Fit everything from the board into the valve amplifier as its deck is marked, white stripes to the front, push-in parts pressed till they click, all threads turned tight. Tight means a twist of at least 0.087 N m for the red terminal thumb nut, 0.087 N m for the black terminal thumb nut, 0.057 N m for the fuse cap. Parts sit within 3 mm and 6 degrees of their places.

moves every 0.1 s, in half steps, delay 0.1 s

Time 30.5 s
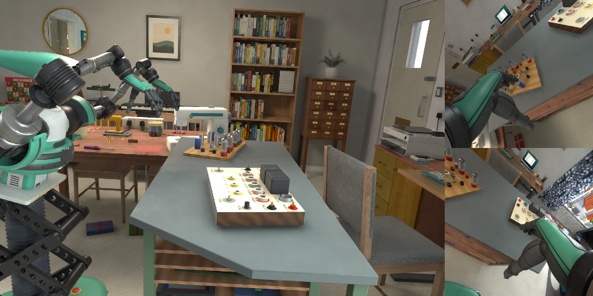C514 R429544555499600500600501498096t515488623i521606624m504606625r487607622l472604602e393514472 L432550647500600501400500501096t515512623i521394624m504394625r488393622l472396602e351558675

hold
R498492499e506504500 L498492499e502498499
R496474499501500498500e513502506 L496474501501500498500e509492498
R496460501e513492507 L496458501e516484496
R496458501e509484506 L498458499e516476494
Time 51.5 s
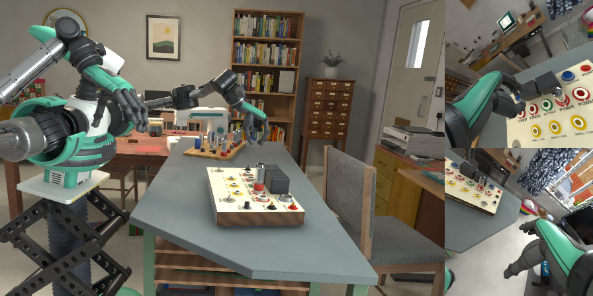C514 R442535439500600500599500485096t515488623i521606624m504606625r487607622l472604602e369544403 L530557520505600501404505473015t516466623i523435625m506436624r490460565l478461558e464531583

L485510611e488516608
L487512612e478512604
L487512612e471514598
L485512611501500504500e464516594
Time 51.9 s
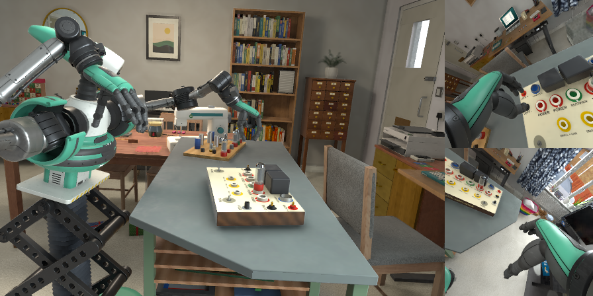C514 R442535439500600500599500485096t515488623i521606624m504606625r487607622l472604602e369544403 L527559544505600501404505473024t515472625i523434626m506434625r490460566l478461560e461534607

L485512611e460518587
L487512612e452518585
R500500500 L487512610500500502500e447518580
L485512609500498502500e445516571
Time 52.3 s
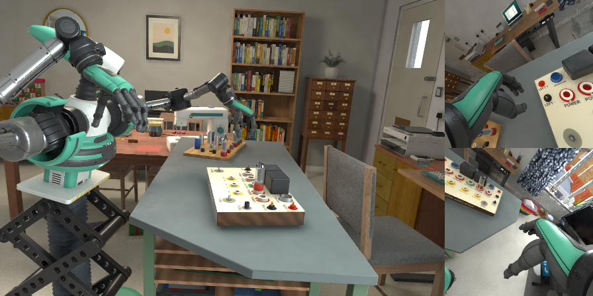C514 R442535439500600500599500485096t515488623i521606624m504606625r487607622l472604602e369544403 L524562568503600501404503473024t515472625i523434626m506434625r490460566l478461560e452538627

L485510609
L485510611
L487512612500500502500
L487512610
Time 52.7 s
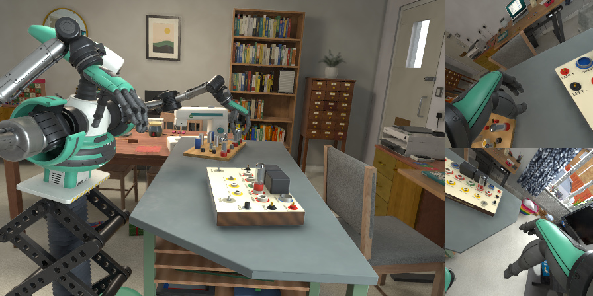C514 R442535439500600500599500485096t515488623i521606624m504606625r487607622l472604602e369544403 L520565592502600500404502472024t515472625i523434626m506434625r490460566l478461560e439542641

L487512610500498502500
L485514609
L485514609
L485520609
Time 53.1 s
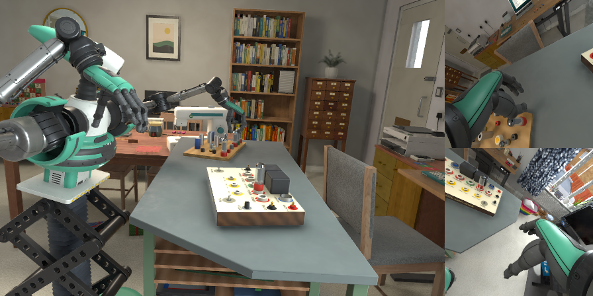C514 R442535439500600500599500485096t515488623i521606624m504606625r487607622l472604602e369544403 L517567616501600500404501472024t515472625i523434626m506434625r490460566l478461560e426545651

L486528608500500502500
L487540602
L489554592
L490566580
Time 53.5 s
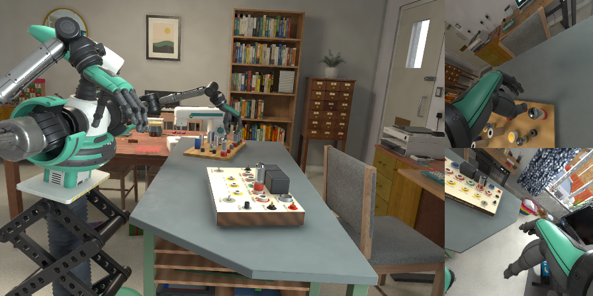C514 R442535439500600500599500485096t515488623i521606624m504606625r487607622l472604602e369544403 L514575638500600500404500472024t515472625i523434626m506434625r490460566l478461560e413547656

L493570556
L497568532
L499556514
L499538504
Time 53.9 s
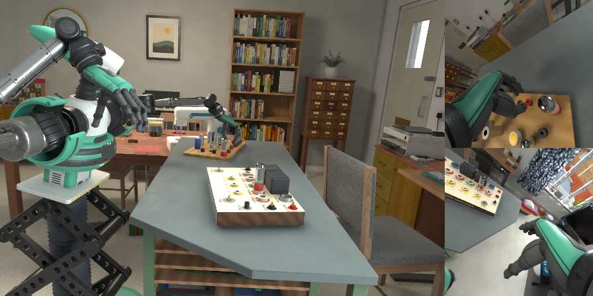C514 R442535439500600500599500485096t515488623i521606624m504606625r487607622l472604602e369544403 L513589649500600500404500472024t515472625i523434626m506434625r490460566l478461560e406548657

L498518500
hold
L500500500
hold
L500502500
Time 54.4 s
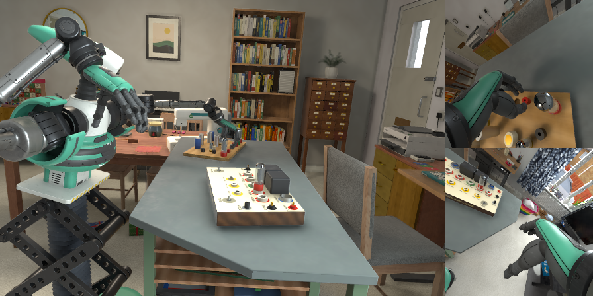C514 R442535439500600500599500485096t515488623i521606624m504606625r487607622l472604602e369544403 L513593649500600500404500472024t515472625i523434626m506434625r490460566l478461560e405549658

L498508500
L496516499t500496500i500504500m500503500
L496522499t500494500i500507500m500505500
L498524500m500505500
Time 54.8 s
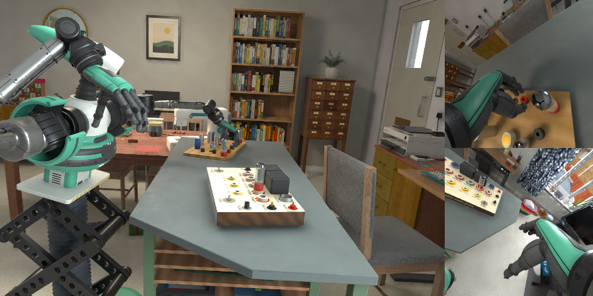C514 R442535439500600500599500485096t515488623i521606624m504606625r487607622l472604602e369544403 L512596649500600500404500472020t515471625i523435626m506435625r490460566l478461560e405549658

L500518500t500495500i500506500m500505500
L500510500t499500500m500505500
Lt500493497i500504498m500503498r500500499l500500499
Lt501485495i499507497m500505497r500500497l501500497
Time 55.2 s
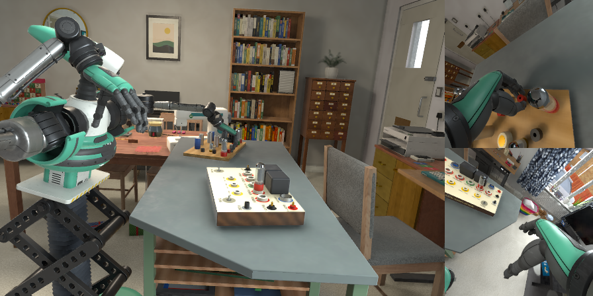C514 R441535439500600500599500485096t515488623i521606624m504606625r487607622l472604602e369544403 L512598649501600500404500472012t515468625i524441626m506440626r490460566l478461560e405549658

Lt503478492i498509496m500506496
Lt502480493m500507497r500500497l501499497
L500498500m500508497r500500497l501499497
L500484500
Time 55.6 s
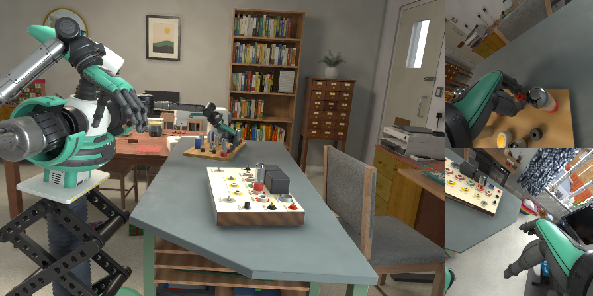C514 R442535439500600500599500485096t515488623i521606624m504606625r487607622l472604602e369544403 L512599649500600500404500472009t515465624i523442625m506440625r490460562l479460556e405549658

L500464498r500500497l500500498
L504440493500498500500
L506424483500496500500t503482493i498510496r500499497l500500498
L512414464500492500500
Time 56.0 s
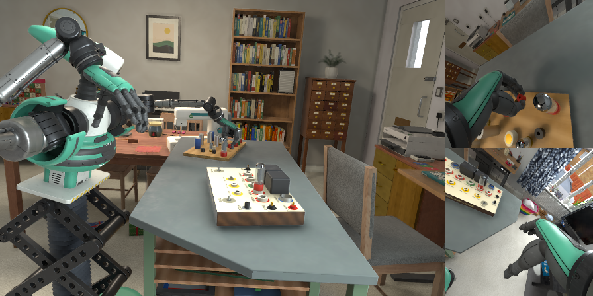C514 R442535439500600500599500485096t515488623i521606624m504606625r487607622l472604602e369544403 L513590648500600500404500471009t515465624i523442625m506440625r490460559l479460554e405548658

L519416443500490500500
L528430424500486502500t503482494r500499498l500499499
L533448409500482502500
L537468400500480500500
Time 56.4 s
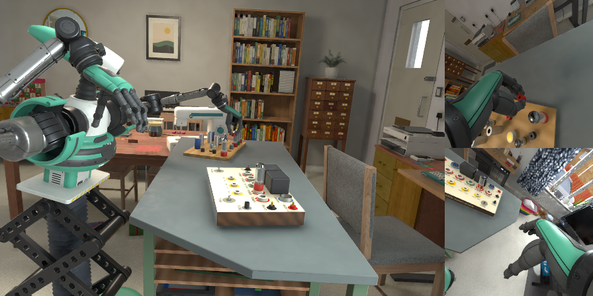C514 R441535439500600500599500485096t515488623i521606624m504606625r487607622l472604602e369544403 L517573635500600499407500462009t515465624i523441625m506440625r490458557l478459552e415548655

L538484396502482500500r499499499l500499499e585492458
L539496394502484500500e583490451
L537502392500484500500e583492443
L537508392500486500500e580496436
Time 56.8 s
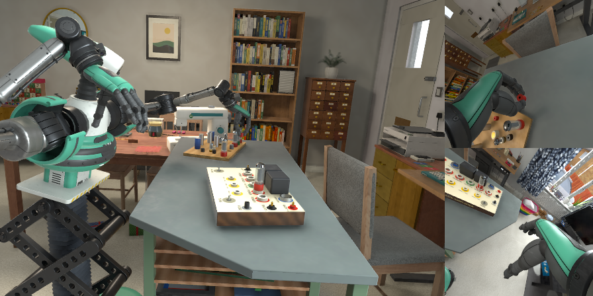C514 R442535439500600500599500485096t515488623i521606624m504606625r487607622l472604602e369544403 L526570612500600500413500450009t515465624i523441625m506440625r490457556l478458551e433547646

L539508394500490500500e575496431
L539508394500492500500e568496427
L536508395500490500500e563496420
L535510401500484500500e559496413
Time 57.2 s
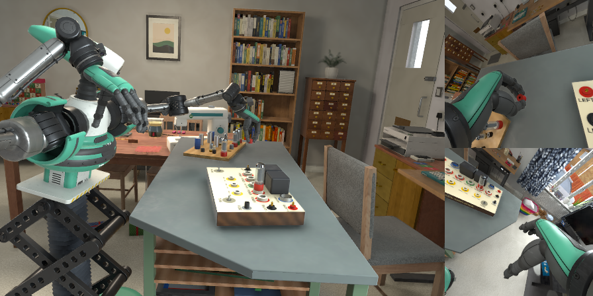C514 R442535439500600500599500485096t515488623i521606624m504606625r487607622l472604602e369544403 L534572589500600500418500443009t515465624i523441625m506440625r489457556l478458551e449546632

L533512409500476498500e554496406
L530516413500468498500e548496398
L529520416500464500500e539496390
L525526426500466500500
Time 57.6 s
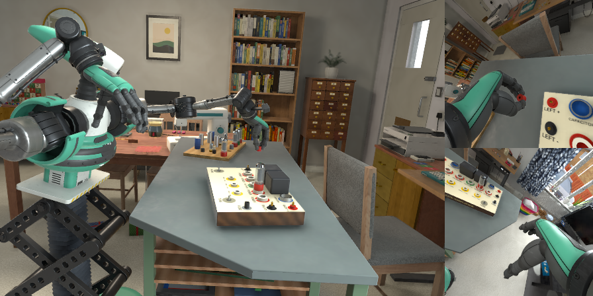C514 R442535439500600500599500485096t515488623i521606624m504606625r487607622l472604602e369544403 L541575570500600500430500428009t515465624i523441625m506440625r489457556l478458551e461545612

L521534437500472500500
L513536462500482498500
L506530485500492498500
L500518498
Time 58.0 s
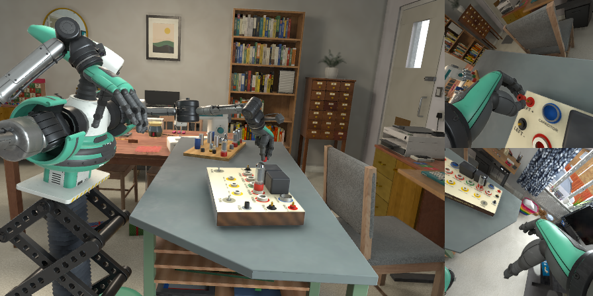C514 R442535439500600500599500485096t515488623i521606624m504606625r487607622l472604602e369544403 L545582558500600500444500417009t515465624i523441625m506440625r489457556l478458551e466546592

hold
hold
hold
hold
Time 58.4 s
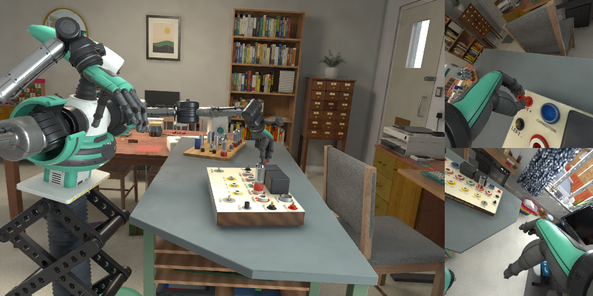C514 R442535439500600500599500485096t515488623i521606624m504606625r487607622l472604602e369544403 L545584558500600500444500417009t515465624i523441625m506440625r489457556l478458551e466547592

L498502498
L499504496
L499508496
L498510500
L498510500
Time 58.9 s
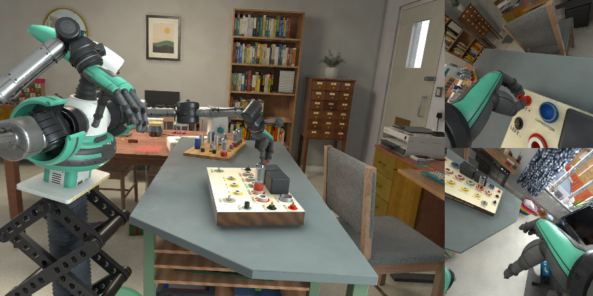C514 R442535439500600500599500485096t515488623i521606624m504606625r487607622l472604602e368544403 L545585558500600500444500417009t515465624i523441625m506440625r489457556l478458551e466548591

L500510500
L500510500m500509496r500499500
L500510500
L500508500
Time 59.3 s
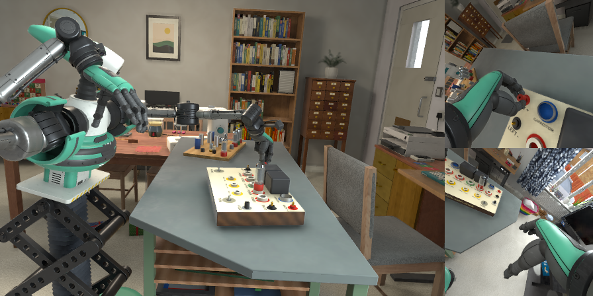C514 R442535439500600500599500485096t515488623i521606624m504606625r487607622l472604602e369544403 L545587558500600500444500417009t515465624i523441625m506440625r489457556l478458551e466549592

L500498500
hold
hold
hold
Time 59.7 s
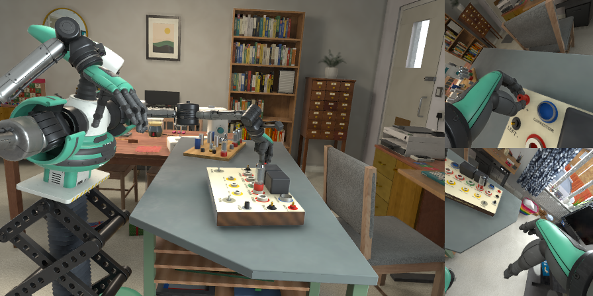C514 R442535439500600500599500485096t515488623i521606624m504606625r487607622l472604602e368544403 L545587558500600500444500417010t515465624i523442625m506440625r490457556l478458551e466549592

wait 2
L502500502500548500500
L502500502498596500500
L501500504498616500500i499509497m499509496e472510613
L501500504498618500500
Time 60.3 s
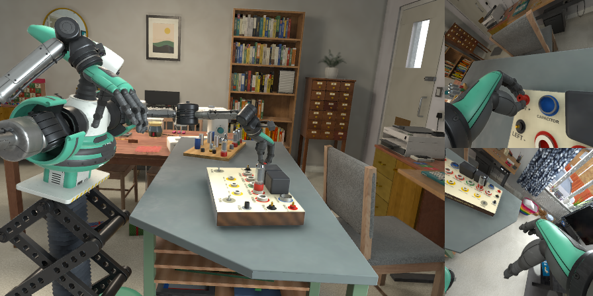C514 R441535439500600500599500485096t515488623i521606624m504606625r487607622l472604602e369544403 L545588558500600500420500440010t515466624i523442625m506440625r490457556l478458551e464551603

L502500502498616500500
L502498500498614498500
L502498500498610498500e486510527
L504498501497606497500
